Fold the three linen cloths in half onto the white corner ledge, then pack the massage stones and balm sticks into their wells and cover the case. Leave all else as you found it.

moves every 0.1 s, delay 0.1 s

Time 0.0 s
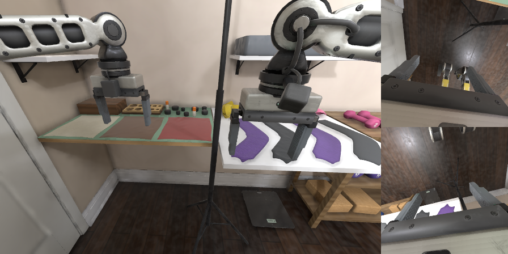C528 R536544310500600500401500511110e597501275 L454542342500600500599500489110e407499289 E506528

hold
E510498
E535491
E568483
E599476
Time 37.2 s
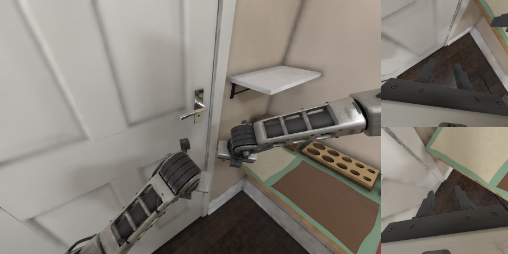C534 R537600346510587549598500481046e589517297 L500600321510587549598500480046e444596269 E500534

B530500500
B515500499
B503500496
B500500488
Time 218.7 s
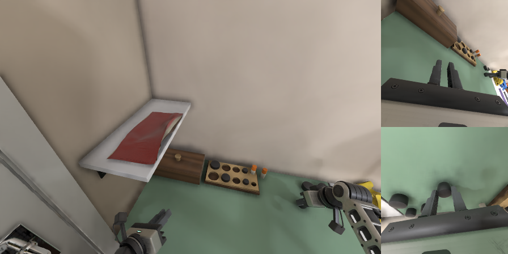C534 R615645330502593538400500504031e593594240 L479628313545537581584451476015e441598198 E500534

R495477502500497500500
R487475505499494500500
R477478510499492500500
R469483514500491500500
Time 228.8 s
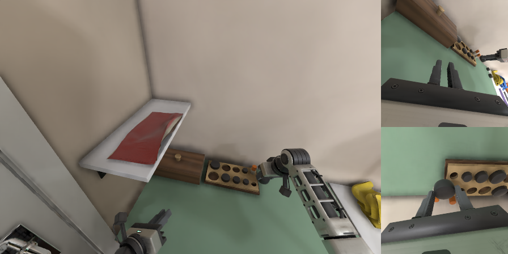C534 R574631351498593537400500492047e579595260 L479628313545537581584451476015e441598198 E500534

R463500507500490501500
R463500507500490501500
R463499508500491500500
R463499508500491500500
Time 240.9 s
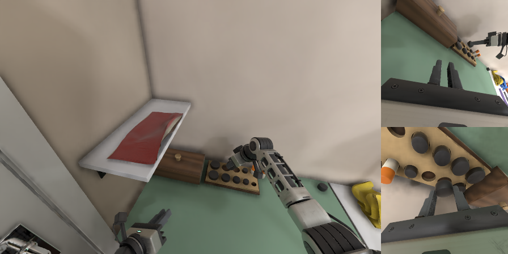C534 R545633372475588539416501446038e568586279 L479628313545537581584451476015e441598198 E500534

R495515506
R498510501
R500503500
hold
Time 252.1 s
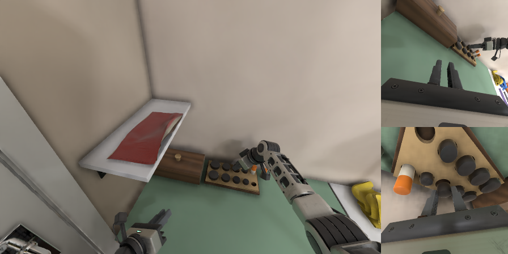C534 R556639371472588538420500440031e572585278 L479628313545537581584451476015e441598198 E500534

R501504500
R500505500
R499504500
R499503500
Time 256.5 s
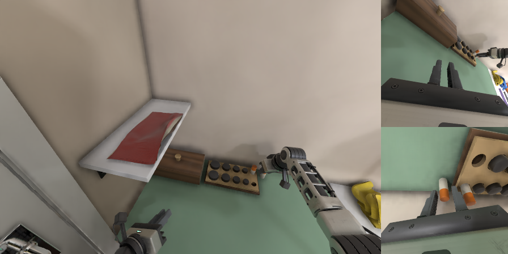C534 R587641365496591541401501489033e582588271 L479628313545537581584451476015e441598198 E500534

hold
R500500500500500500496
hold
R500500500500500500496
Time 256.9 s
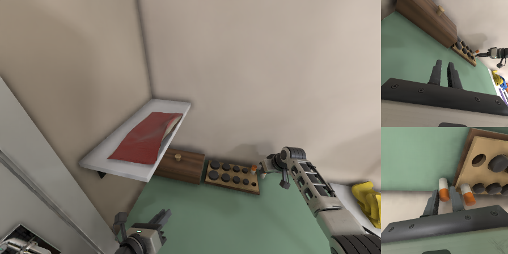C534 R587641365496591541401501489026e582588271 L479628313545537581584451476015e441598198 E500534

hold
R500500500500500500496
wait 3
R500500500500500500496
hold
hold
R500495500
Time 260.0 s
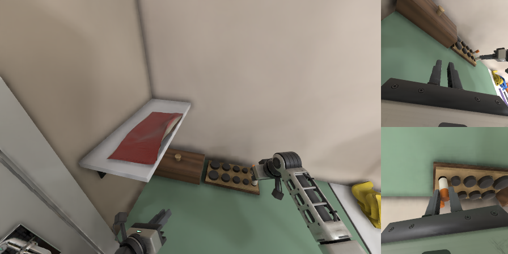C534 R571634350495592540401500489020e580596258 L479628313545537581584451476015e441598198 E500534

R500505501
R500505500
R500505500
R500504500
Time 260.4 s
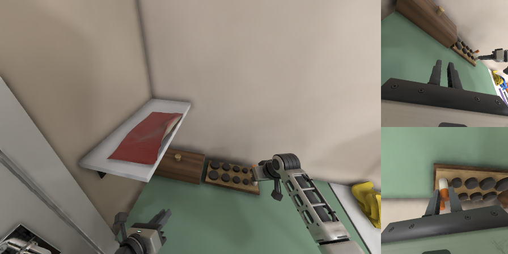C534 R571636351495592540401500489020e580596257 L479628313545537581584451476015e441598198 E500534

R500504500
R500503500
hold
R500500500500500500510
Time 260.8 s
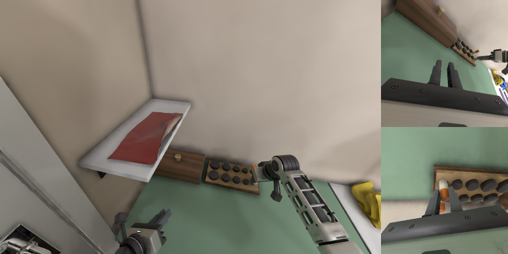C534 R571637351495592540401500489020e580596257 L479628313545537581584451476015e441598198 E500534

hold
hold
R500500500
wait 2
R501492496
R502483492
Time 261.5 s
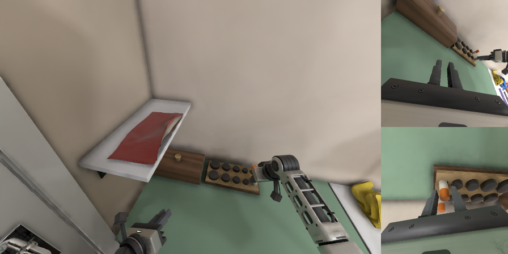C534 R571636350495592540401500489030e580596257 L479628313545537581584451476015e441598198 E500534

R500477490501499500500
R495477491502498501503
R482480496502495502500
R470485502503493502504e489503503
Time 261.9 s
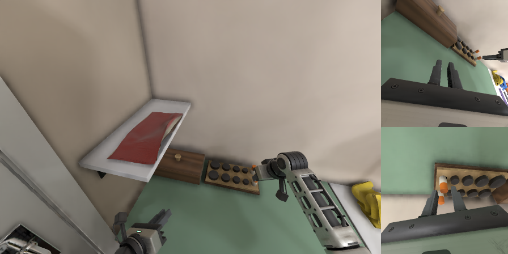C534 R568626347493590542401499485033e582596255 L479628313545537581584451476015e441598198 E500534

R461490507504492502500
R458494509505491502500
R460497509505490502500
R462499509505490502504
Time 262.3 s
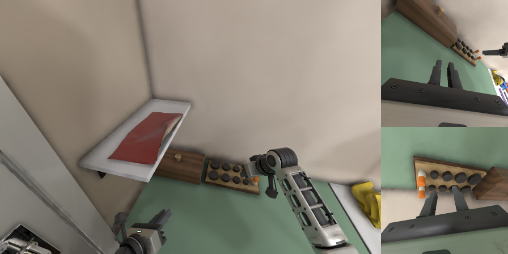C534 R553623349485588546404497474035e575597257 L479628313545537581584451476015e441598198 E500534

R463499509505490503500
R462499509505490503500
R463499509505490502500
R463499509505490503503
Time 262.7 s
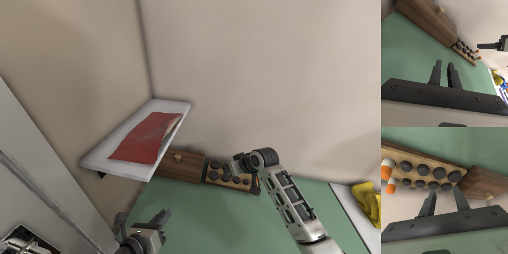C534 R536623353475583549409497459039e569597261 L479628313545537581584451476015e441598198 E500534

R463499509506490503500
R463499510506491502500
R463499510505491502500
R463498510505490503504
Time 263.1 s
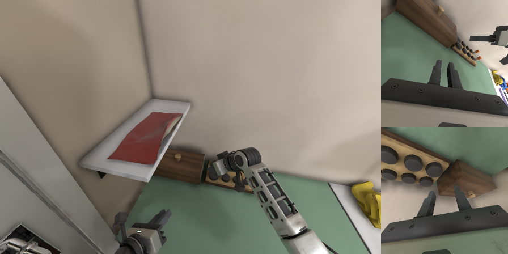C534 R520622358465578551416498446042e563597265 L479628313545537581584451476015e441598198 E500534

R464499510505490503500
R465499511505491502500
R466500513504493502500
R467501515503494502500
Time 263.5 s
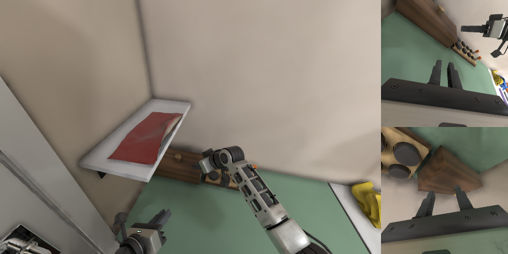C534 R502622363454572551425499434046e557594270 L479628313545537581584451476015e441598198 E500534

R468502518503495501500
R470502519503495501500
R476502516502496501500
R484502512501497501500
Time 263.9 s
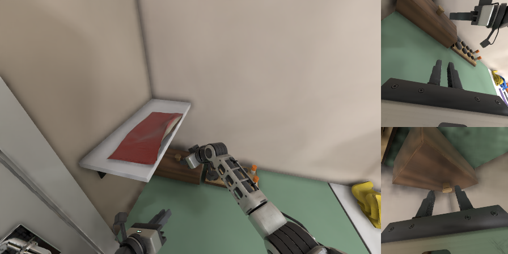C534 R490623370449570550430500429046e548588278 L479628313545537581584451476015e441598198 E500534

R492501506
hold
R500500500
hold
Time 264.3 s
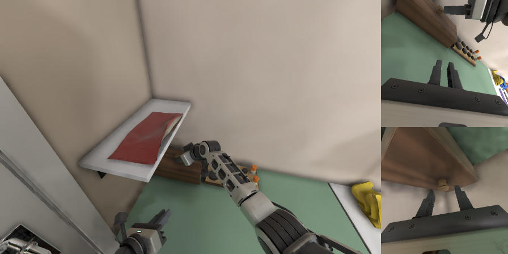C534 R487623373448569550431500427046e547586280 L479628313545537581584451476015e441598198 E500534

hold
R498502502
R496503505
R494505508
R492507509500500500497
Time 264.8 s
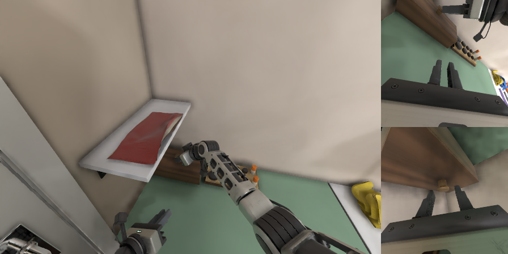C534 R486625375448569550431500427046e545584282 L479628313545537581584451476015e441598198 E500534

R491509509
R493510508
R494508506
R496506504
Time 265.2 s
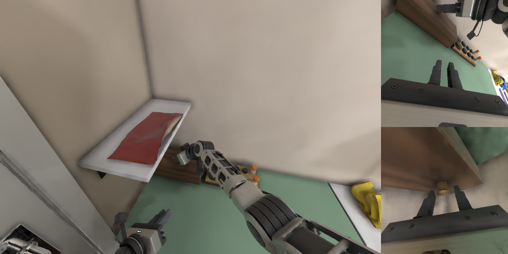C534 R482629378448569550431500427043e540579286 L479628313545537581584451476015e441598198 E500534

R498503502
hold
hold
R500500500500501500460
R500501500500501500460
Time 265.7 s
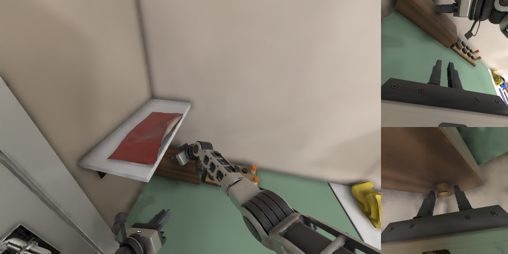C534 R482629379448569550431500428043e539578286 L479628313545537581584451476015e441598198 E500534

R500500500500500500463
hold
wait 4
R500495500
R500489500
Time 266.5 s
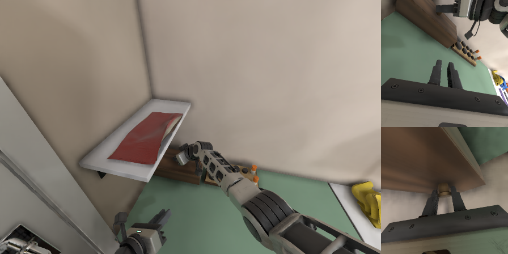C534 R482629378448570550431500428029e539578286 L479628313545537581584451476015e441598198 E500534

R501481500
R503478499
R506476499
R509478498
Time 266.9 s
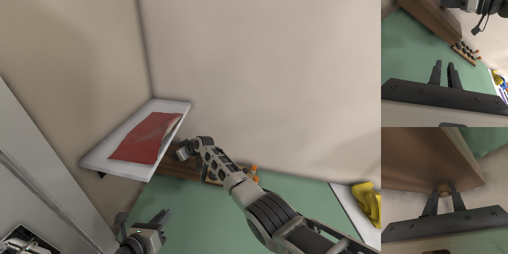C534 R483620378448570550431500428029e542580285 L479628313545537581584451476015e441598198 E500534

R513483497
R516487497
R520490496
R522492495
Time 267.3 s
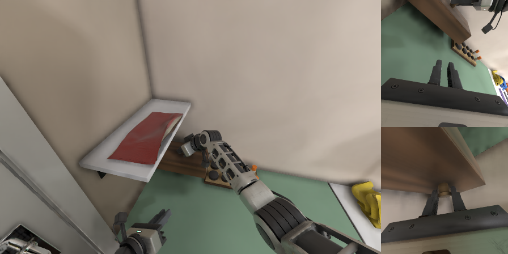C534 R491614376448570550431500428029e548583283 L479628313545537581584451476015e441598198 E500534

R524493496
R524494496
R523495496
R522495496
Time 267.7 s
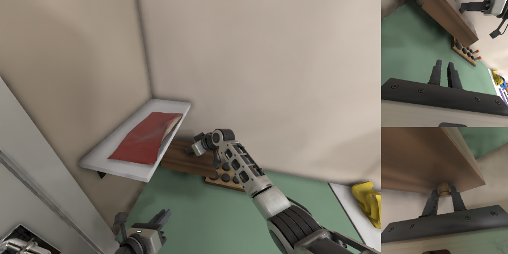C534 R502612374448570550431500428029e555586281 L479628313545537581584451476015e440598198 E500534

R522494496
R523494496
R523495495
R523496496
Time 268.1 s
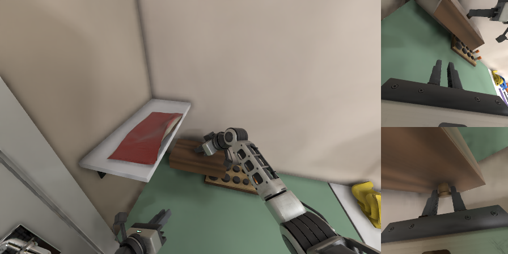C534 R510610373448570550431500428029e562587279 L479628313545537581584451476015e440598198 E500534

R523496496
R523497496
R522497495
R523497496
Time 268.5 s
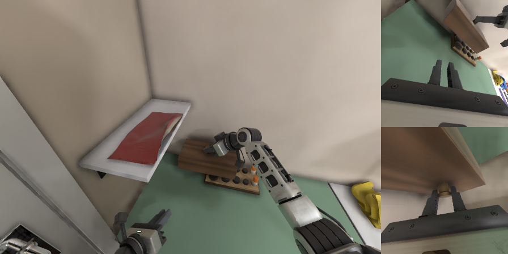C534 R521609371448570550431500428029e568588276 L479628313545537581584451476015e440598198 E500534

R523498496
R523500495
R523500495
R523499496e509502493
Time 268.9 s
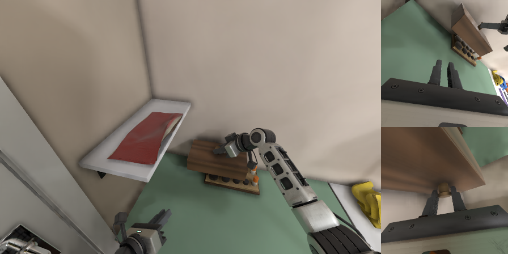C534 R532608369448569550431500428029e574588273 L479628313545537581584451476015e440598198 E500534

R523499496
R522500495
R523499495
R522499496
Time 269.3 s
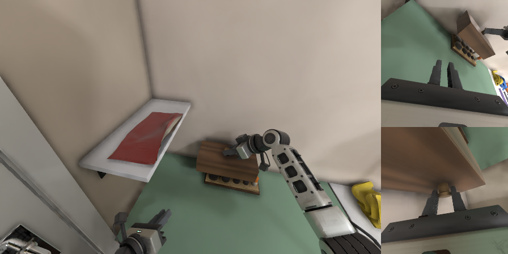C534 R541608367448569550431500428029e579589271 L479628313545537581584451476015e441598198 E500534

R518500496
R513500497
R507499498
hold
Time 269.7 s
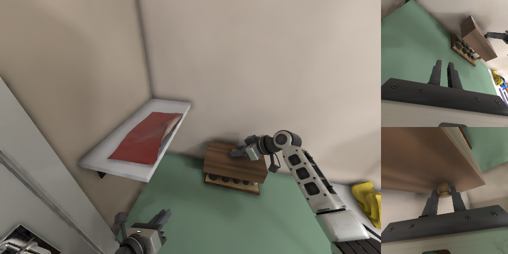C534 R547608366448569550431500428029e582588269 L479628313545537581584451476015e441598198 E500534

R500499500
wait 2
R500502500
R501505501
R501509501
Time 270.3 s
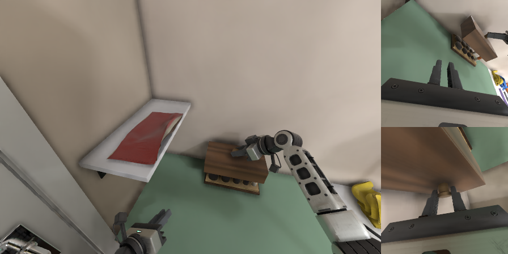C534 R547609366448570550431500428029e582589269 L479628313545537581584451476015e441598198 E500534

R501511500
R500511500
R500512500
R500512499
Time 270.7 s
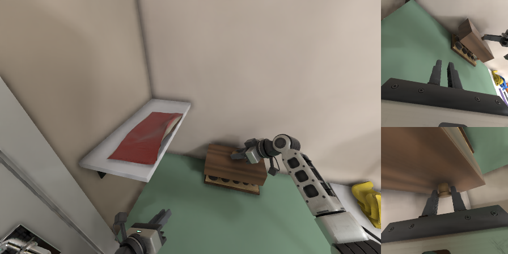C534 R547614366448569550431500428029e581589268 L479628313545537581584451476015e441598198 E500534

R500512499
R500511500
R500511500
R500509500
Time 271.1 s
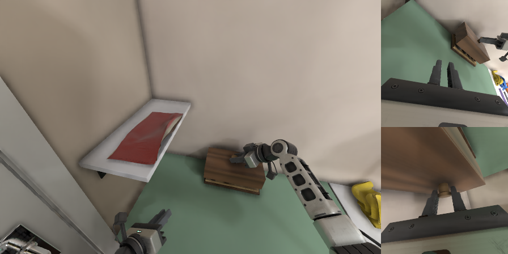C534 R547619366448569550431500428029e580590267 L479628313545537581584451476015e441598198 E500534

R500506500
R500502500
hold
hold
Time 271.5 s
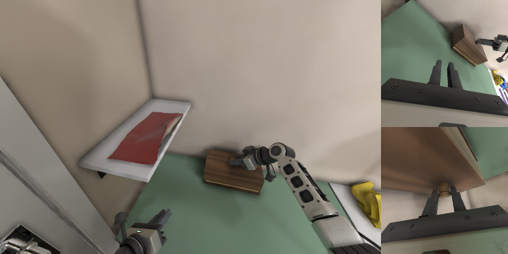C534 R547622366448570550431500428029e580591267 L479628313545537581584451476015e441598198 E500534

hold
R502500499
R503501498
R502502499
R500503499
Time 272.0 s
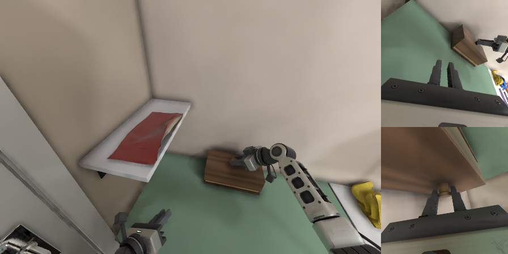C534 R548623366448570550431500428029e580591267 L479628313545537581584451476015e441598198 E500534

R499503500
R500503500
R500503500
R500503499
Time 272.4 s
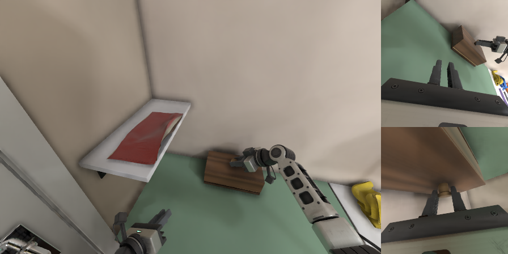C534 R547625366448570550431500428029e580591266 L479628313545537581584451476015e441598198 E500534

R500503499
R500503500
R500502500
R500502500
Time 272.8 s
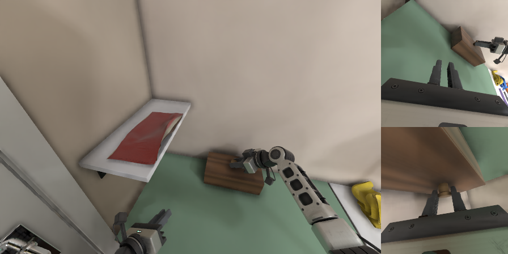C534 R547626366448569550431500428029e580591266 L479628313545537581584451476015e441598198 E500534

R500502500
R500503500
hold
R500500500
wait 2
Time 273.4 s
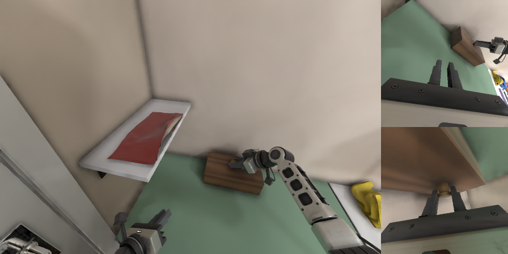C534 R547626366448569550431500428029e580591266 L479628313545537581584451476015e441598198 E500534

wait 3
R500501500
R500503500
R500506500
R500509500
R501511500
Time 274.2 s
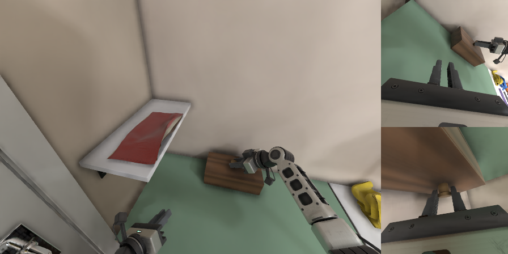C534 R548626366448569550431500428029e580591267 L479628313545537581584451476015e441598198 E500534

R501512500
R501513500
hold
R500514500
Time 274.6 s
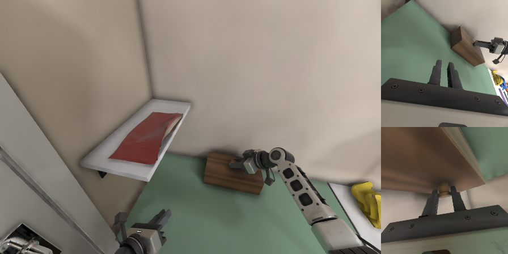C534 R548626367447568551431500428029e580591267 L479628313545537581584451476015e441598199 E500534

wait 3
R500507501499500499517
R500511500
R500512500498500498500
R500503499
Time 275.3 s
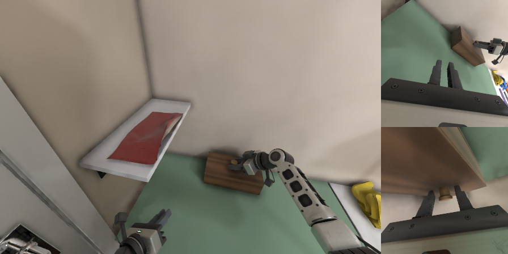C534 R547628366447569550431500428046e579591266 L479628313545537581584451476015e441598198 E500534

R504498496
R508492494500500500507
R510483490
R509478485500500500510
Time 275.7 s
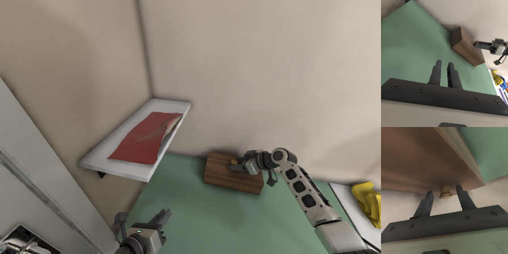C534 R551623362448569550431500428063e582592264 L479628313545537581584451476015e441598198 E500534

R507478480
R505480476500500500509
R502482472
R500483470500500500507
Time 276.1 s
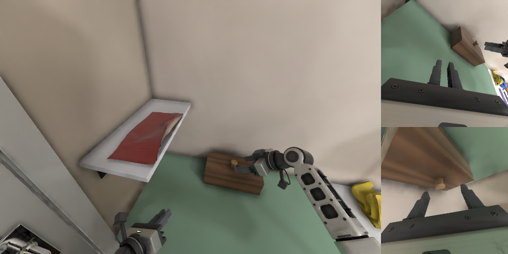C534 R553615353448569550430501428072e588593255 L479628313545537581584451476015e441598198 E500534

R499486470
R499488470500499500503
R498489470
R497490470499500500504
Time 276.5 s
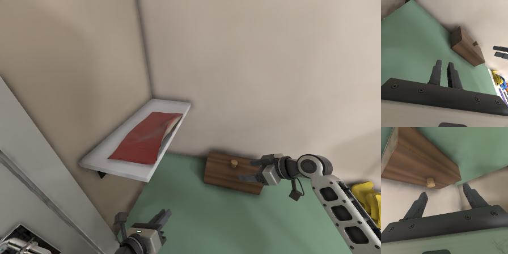C534 R552609340448569550431501428082e593593244 L479628313545537581584451476015e441598198 E500534

R496492469e503502475
R496493470
R495495475
R496497482
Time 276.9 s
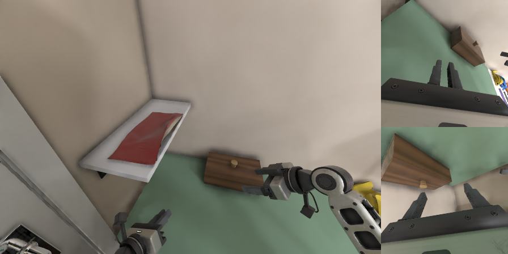C534 R550606327449570550430500428086e595594234 L479628313545537581584451476015e440598198 E500534

R498499491
R500500497500499501503
hold
R500501500500500500500
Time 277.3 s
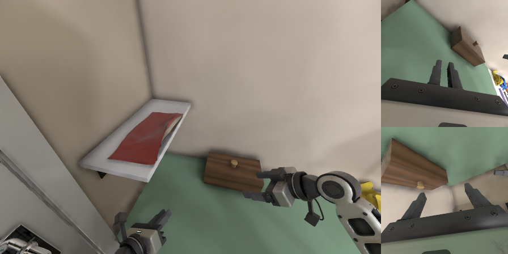C534 R550606324448569550431500428089e595594232 L479628313545537581584451476015e440598198 E500534

hold
hold
hold
hold
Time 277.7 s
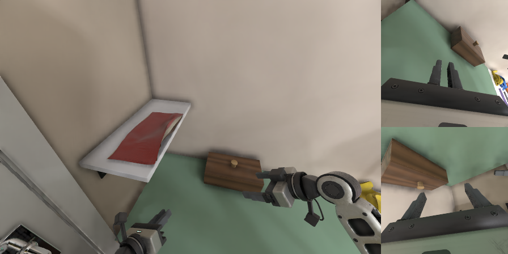C534 R550606324448569550431500428089e595594232 L479628313545537581584451476015e440598198 E500534

hold
hold
hold
hold
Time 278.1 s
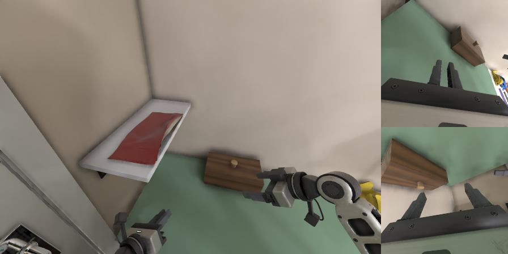C534 R550606324448569550431500428089e595594232 L479628313545537581584451476015e441598198 E500534

hold
hold
hold
hold
